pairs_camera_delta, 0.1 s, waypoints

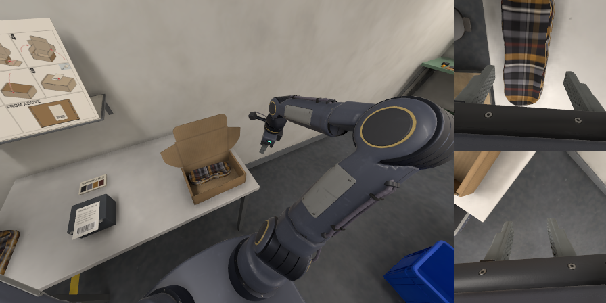R 161 -23 697, -9 54 84, 33 -78 54, 43. L -794 325 482, 0 67 74, 92 -29 26, 90. Base. Camera 665, 0 -67 -74

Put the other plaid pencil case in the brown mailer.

R: position x=+0 y=+0 z=+0 rotation rx=+0.2 ry=-0.1 rz=+0.1 | L: position x=-10 y=+25 z=+31 rotation rx=-0.1 ry=+0.3 rz=+0.4 | base forward=+0 left=+0 turn_left=+0.0
